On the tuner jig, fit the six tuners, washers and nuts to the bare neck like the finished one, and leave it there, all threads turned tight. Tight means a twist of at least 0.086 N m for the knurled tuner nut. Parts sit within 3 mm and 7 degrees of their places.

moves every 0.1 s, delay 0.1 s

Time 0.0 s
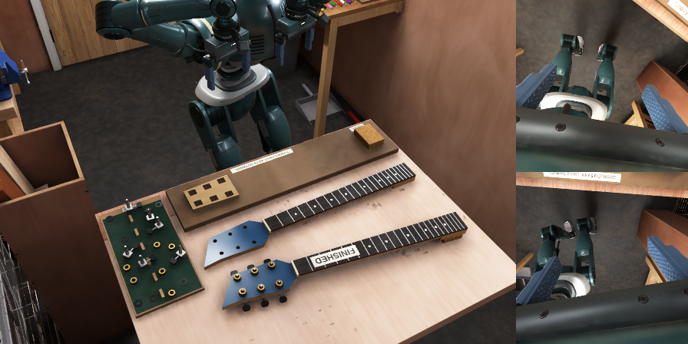C546 R481700531499600500427499431110e409664543 L526712574500600501427501432110e587673616

hold
R500497500 L500497500
R500490500e500491500 L500490500e500491500
R500482500e500482500 L500482500e500482500
R500477500e500477500 L500477500e500477500
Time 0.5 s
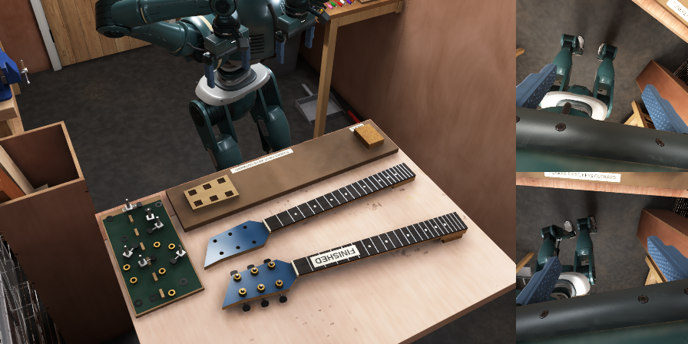C546 R481697531499600500427499431110e409662543 L526709574500600501427501432110e587671616

R500478500e500478500 L500479500e500478500
R500483500e499481499 L500483500e501481500
R500491500e499489499 L500491500e501489500
hold
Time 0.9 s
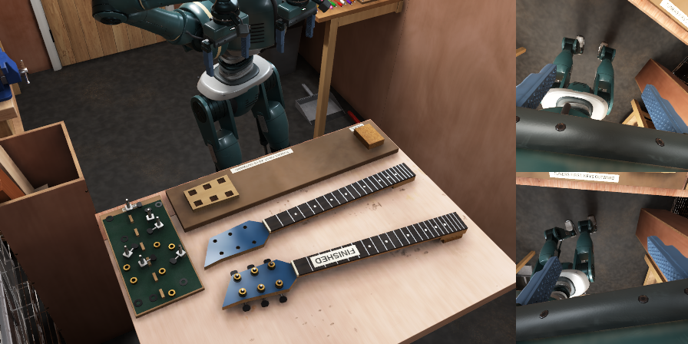C546 R480688531499600499427499431110e409653543 L526700574500600501427500432110e587662616

hold
hold
hold
hold
B503496501
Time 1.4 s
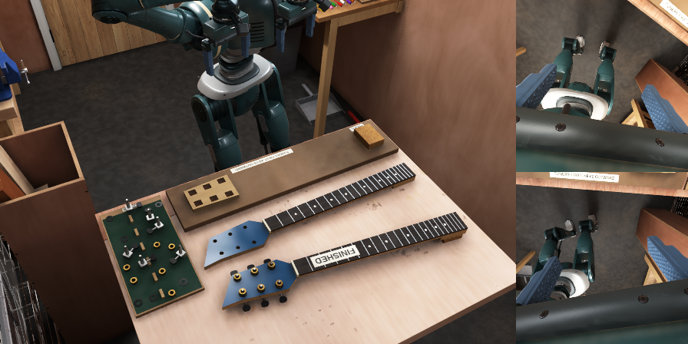C546 R480688531499600500427499431110e409652543 L526700574500600501427501432110e587661616

B509489504
B516480507
B521475508
B521474508
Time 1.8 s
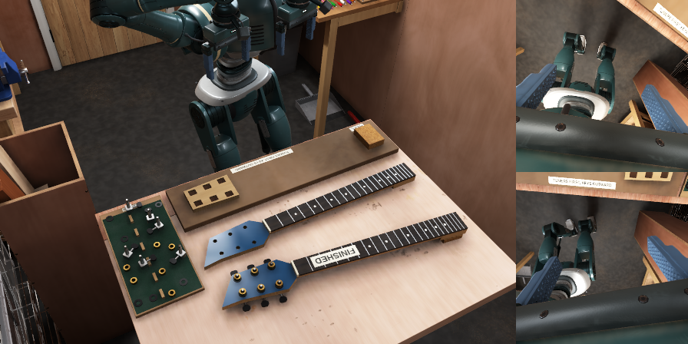C546 R481688525499600499428499430110e409652537 L526700568500600500428500431110e586661612

B517479507
B509488504
hold
hold
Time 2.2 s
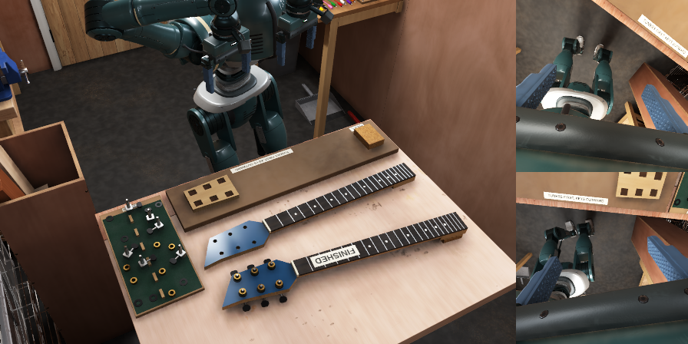C546 R481689514499600500429500429110e409652524 L526701558500600501429501430110e585661602

hold
hold
hold
hold
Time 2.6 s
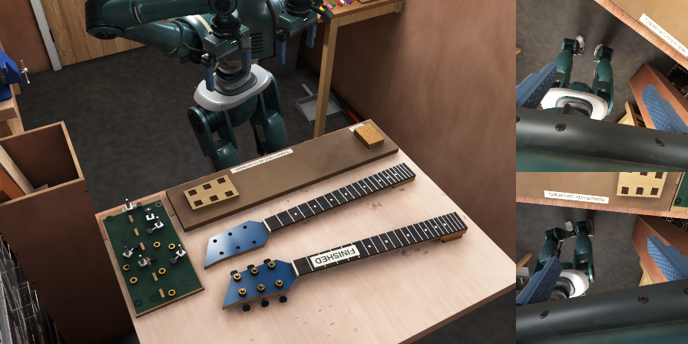C546 R481688515499600500429499429110e409652525 L526700559500600501429501430110e585661603

hold
hold
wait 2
R499500498500502500500
R496499495499504500500
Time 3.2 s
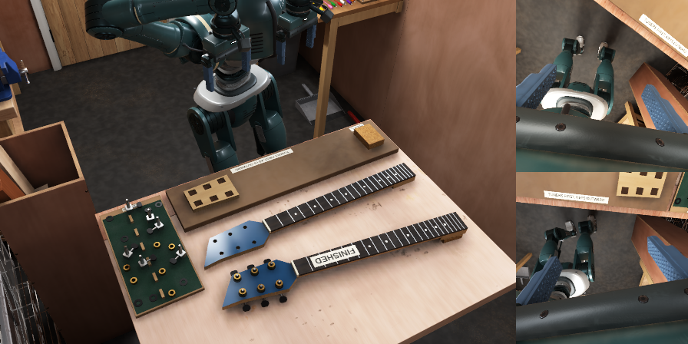C546 R481688515499600500429499429110e409652525 L526700559500600501429501430110e585661603

R493499491498507499500e494502504
R490499487498510499500e492502507
R487499483497513498500e490503508
R484499480497516498500e488505508
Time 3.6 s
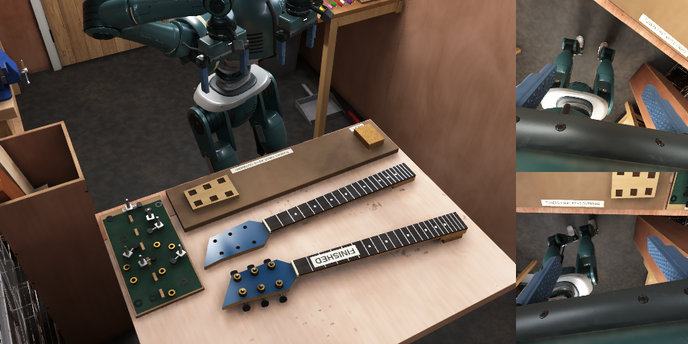C546 R479688511500600498423499436110e407653526 L526700559500600501429501430110e585661603

R480499478497519498500e487507509
R476500476497521498500e486508510
R473501474497523497500e484510510
R469503474497524497500e484512510
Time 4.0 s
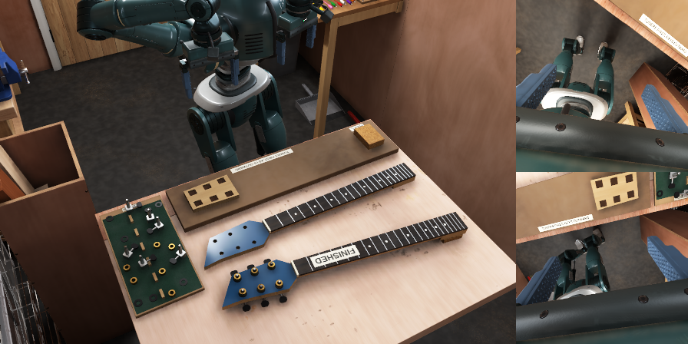C546 R471688502503600493409500459110e402656530 L526700559500600501429501430110e585662603

R466506473497525497500e483514511
R463508474498527497500
R461511475499528497500
R459514476500528497500e484520510
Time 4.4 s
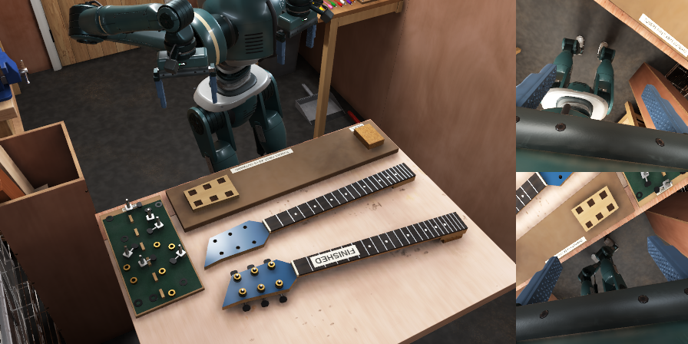C546 R457690491505599488400504495110e394662534 L526700559500600501429500430110e585661603

R459518478500527497500e485522509
R460521481501527498500e487522507
R461524483502527498500e488523506
R463527485503525498500e490524504
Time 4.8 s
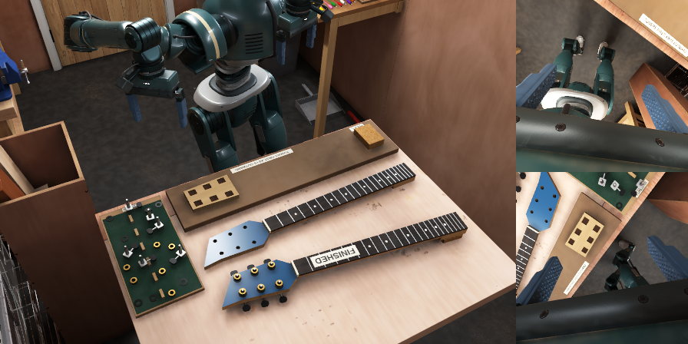C546 R440697482505599487407510534110e388671537 L526700559500600501429500430110e585661603

R466529487503524499500e492523502
R470530489503522500500e493524501
R474530491504521500500e494523501
R478530493504519500500e496520500
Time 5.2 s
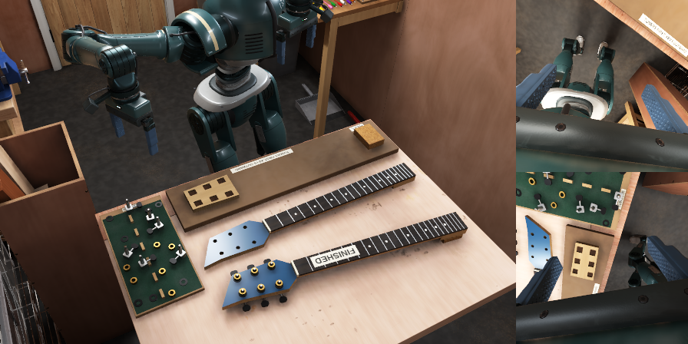C546 R425709476504599490425510565110e384681539 L526700559500600501429500430110e585661603

R481529494504517501500e497518500
R484527495503514501500e498518499
R487524496503513501500e499519497
R489521497503511501500e500514497
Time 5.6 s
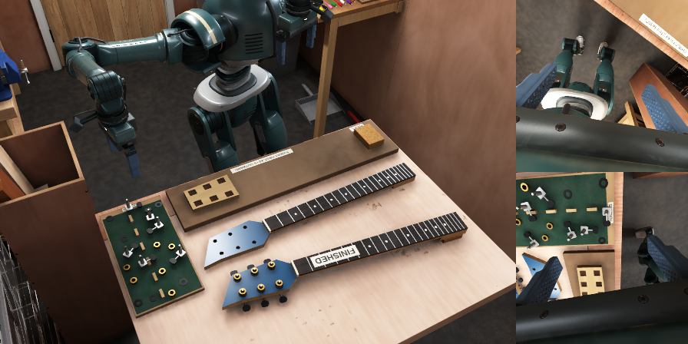C546 R417721473502600495443505582110e383689538 L526700559500600501429500430110e585662603

R492518498502509501500e500511498
R494515498502507502500e500508499
R496510498502505501500e500507499
R497507499501503501500e500506499
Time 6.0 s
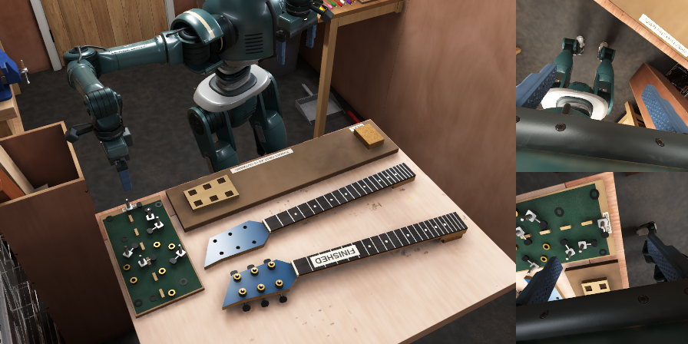C546 R413729472501600499456501590110e383695538 L526700559500600501429501430110e585661603

R498504500
R500501500500501500500
hold
hold
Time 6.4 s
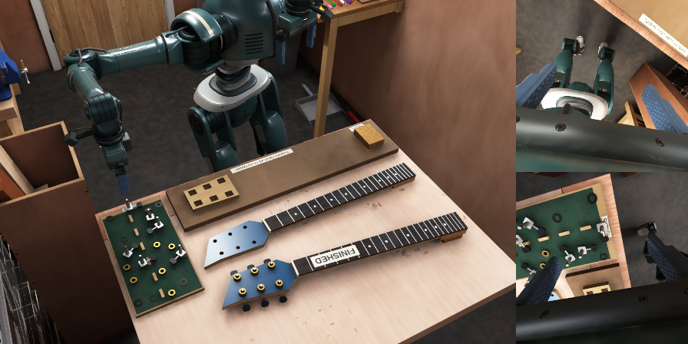C546 R413732472500600500459500591110e383696537 L526700559500600501429501430110e585661603

hold
R500505500500499500460
R500511501500499500460e498496505
R500519501500500500460e498493505
R499525500500500500460e498495505
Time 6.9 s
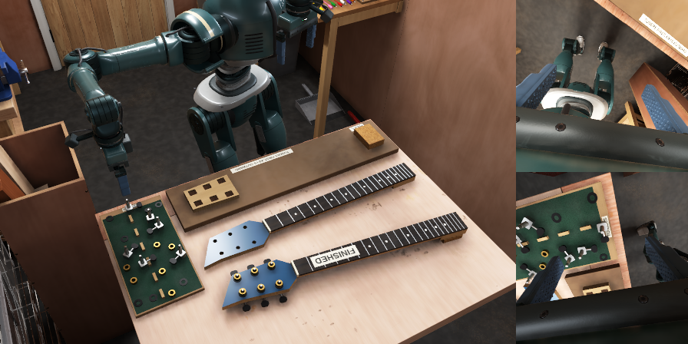C546 R413734472500600500458500591100e383695538 L526700559500600501429501430110e585661603

R499528500500500500460
R500527500500500500460
R500521500499500500460
R500514501499500500468
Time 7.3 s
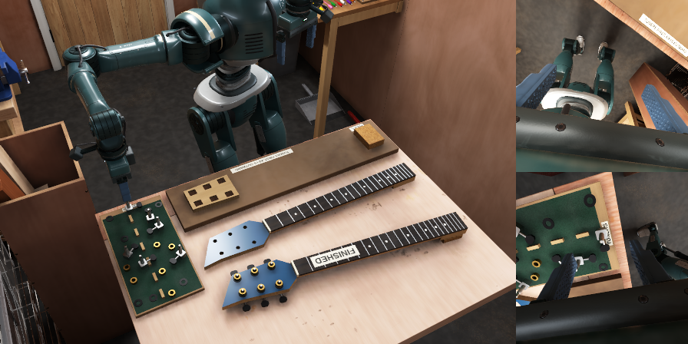C546 R413744472500600500458500591064e382694539 L526700559500600501429501430110e585661603

R500507501500500500500
R500502500
hold
hold
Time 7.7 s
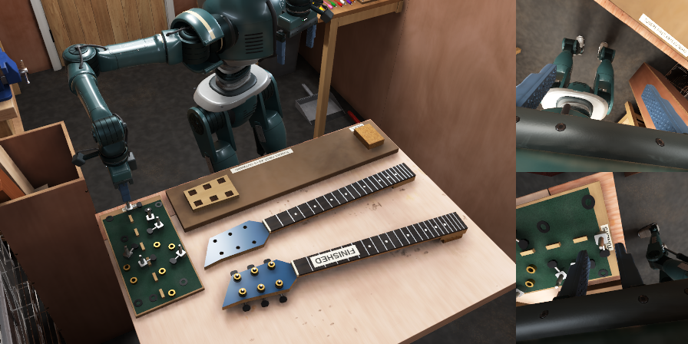C546 R413748472500600500458500591032e382694540 L526700559500600501429501430110e585661603

R501507499
R502515499
R501524500500501500500
R501527500
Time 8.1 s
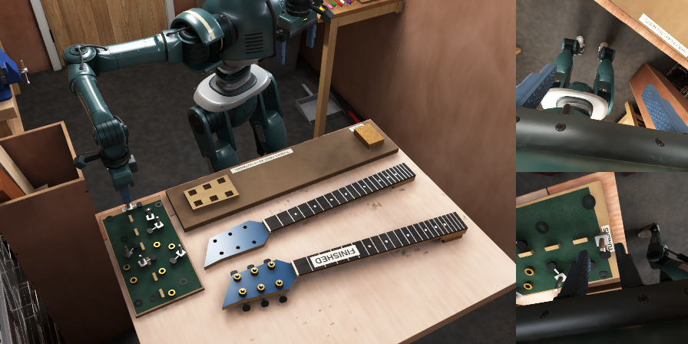C546 R413751472500600500458500591032e382694539 L526700559500600501429501430110e585661603

R500524501
R500517500e500505499
R500509500e500503500
Re500501500
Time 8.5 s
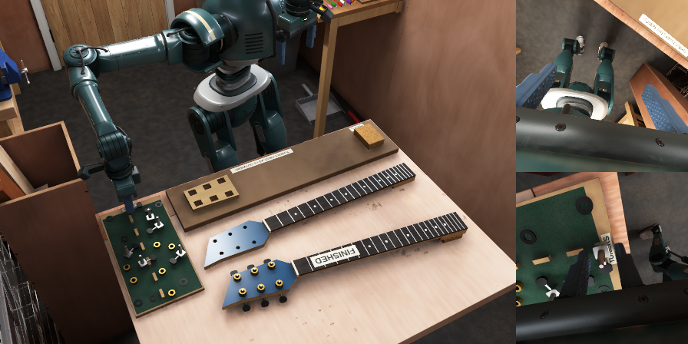C546 R413761472500600500459500591032e383694539 L526700559500600501429501430110e585661603

hold
R500499500500500500482
hold
hold
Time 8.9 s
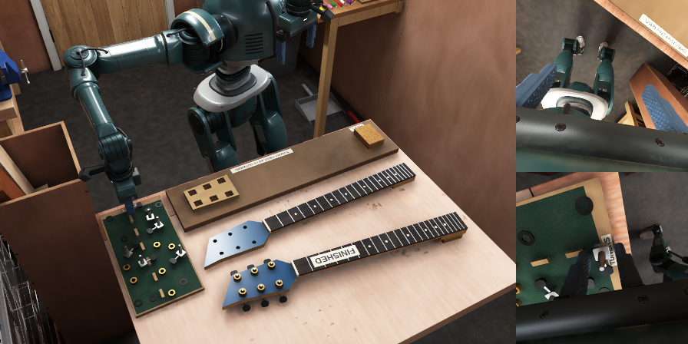C546 R413762472500600500459500591032e383695538 L526700559500600501429501430110e585662603

hold
hold
hold
R500500500500500500494
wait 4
R500493500
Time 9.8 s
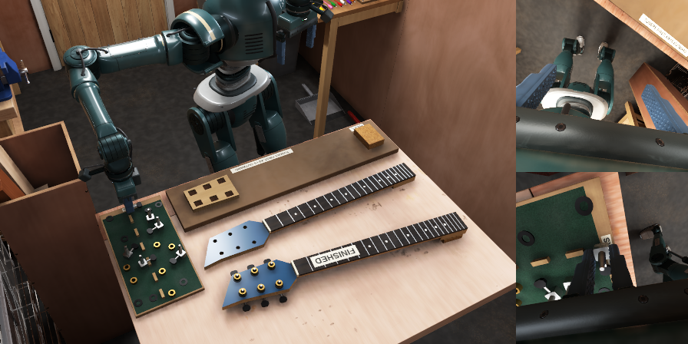C546 R413762472500600500459500591019e383695538 L526700559500600501429501430110e585662603

R500484500
R500474500
R501468500
R505468501500497500500
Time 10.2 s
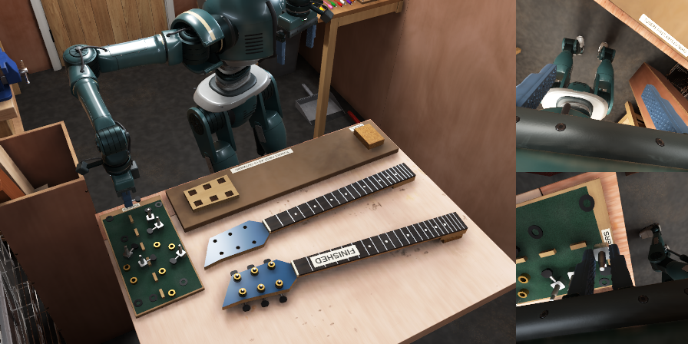C546 R413754472500600500459500591019e382694539 L526700559500600501429501430110e585662603

R510474503500493500500
R518483506500486500500e501503497
R526491509500479500500e502503495
R535497512500470500500e504503491
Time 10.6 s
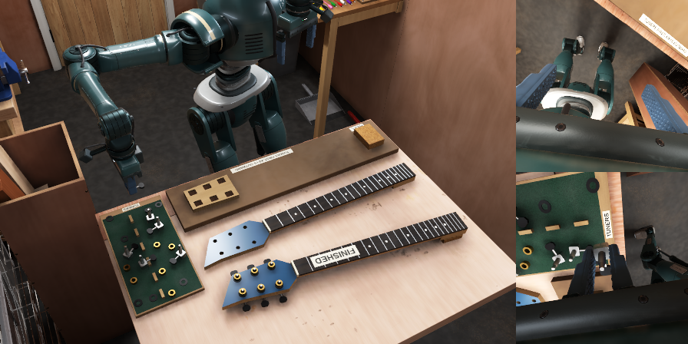C546 R419744474500600499446501584019e382694539 L526700559500600501429501430110e585661603

R543500515501463500500e505503488
R549500517501458500500
R552500519500456500500
R554500520500454499500
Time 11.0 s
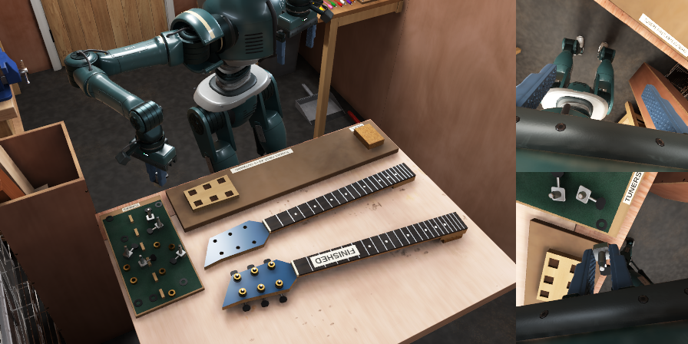C546 R437744480500600499410500544019e385695534 L526700559500600501429501430110e585661603

R554500519501454499500
R552500518501455500500
R551501518500458500500
R543501516500469500500
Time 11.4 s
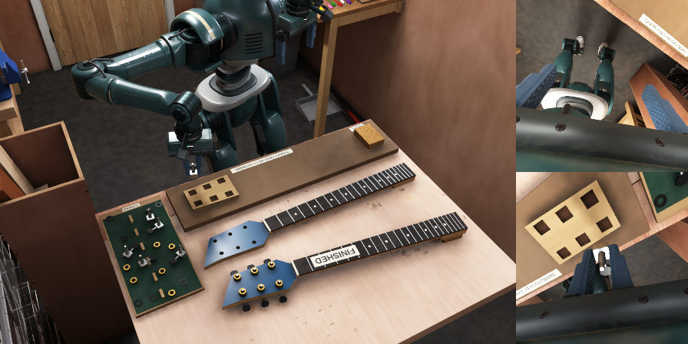C546 R459744488500600499402500479019e391695523 L526700559500600501429501430110e585661603

R535502513501481499500
R526509510501491499500
R518517507
R510520503
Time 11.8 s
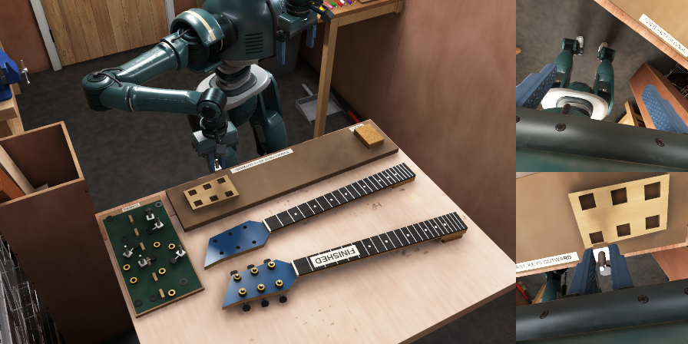C546 R473747493500600500411500455019e400697513 L526700559500600501429501430110e585661603

R504517501
R500510500
hold
hold
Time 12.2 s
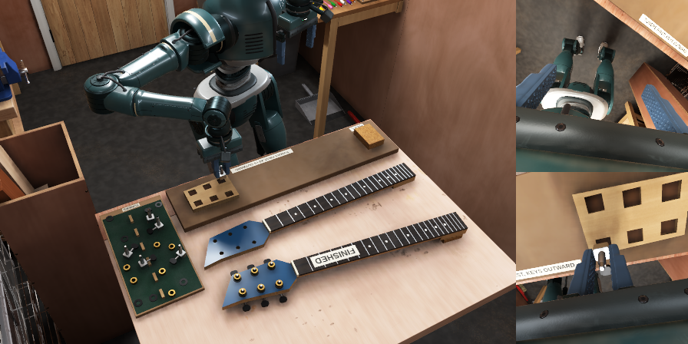C546 R475752494501600500411500455019e402698511 L526700559500600501429501430110e585661603

hold
R499501500
R499503499499501500500
R499505499
R498506499
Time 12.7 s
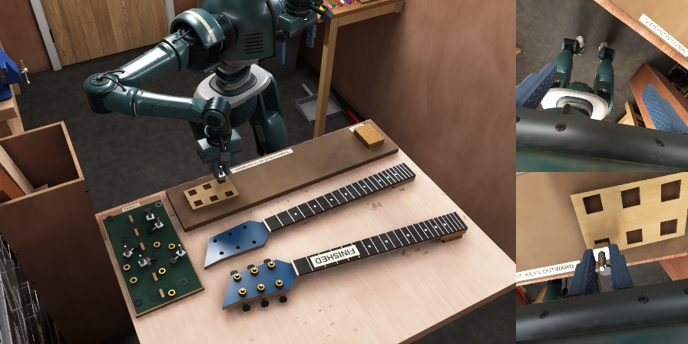C546 R474753493501600499410500456019e402698512 L526700559500600501429501430110e585661603

R499506500
R499505500
R500504500
R500504500500501500500
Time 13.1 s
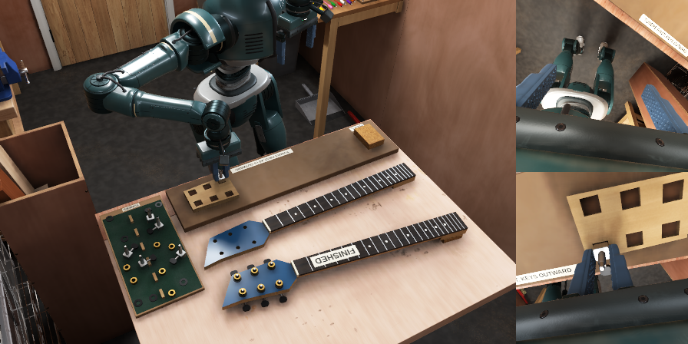C546 R474755493500600499410500456019e401698512 L526700559500600501429501430110e585661603

R500505500
R500505500
R500503500
hold
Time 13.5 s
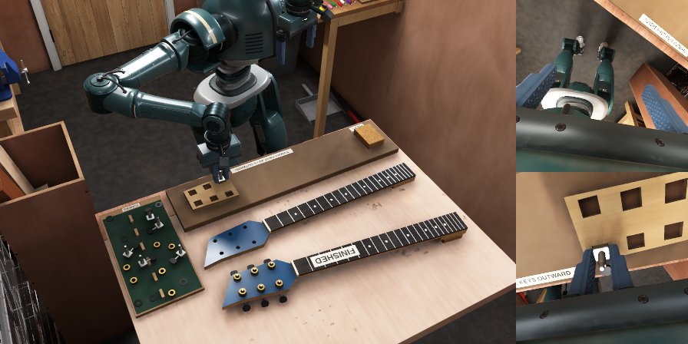C546 R474757493501600499410500457019e401698512 L526700559500600501429501430110e585661603

hold
R500500500
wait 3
R500500500500500500510
R500500500500500500509
hold
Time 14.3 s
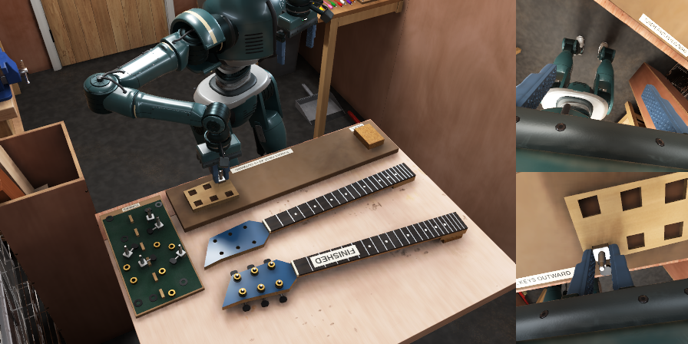C546 R474757493501600499410500457024e401698512 L526700559500600501429501430110e585661603

hold
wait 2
R500494500
R500487500
R499479499
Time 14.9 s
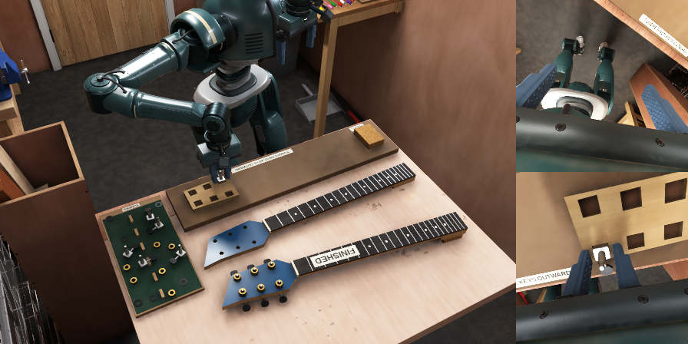C546 R474756493500600499410500457028e401698512 L526700559500600501429501430110e585661603

R497476497500501500497
R491480491500505500500
R485487485500511500500
R477495478500520500500
